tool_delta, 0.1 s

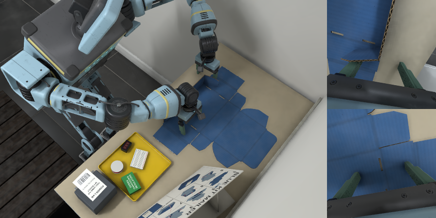R 170 1313 719, 17 98 -14, -65 0 -76, 109. L 256 1300 983, 10 99 -7, -76 12 64, 85. Base. Camera 1330, 3 86 52, 100 -3 0

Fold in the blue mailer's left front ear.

R493500520498499498501 L526498498489500500515
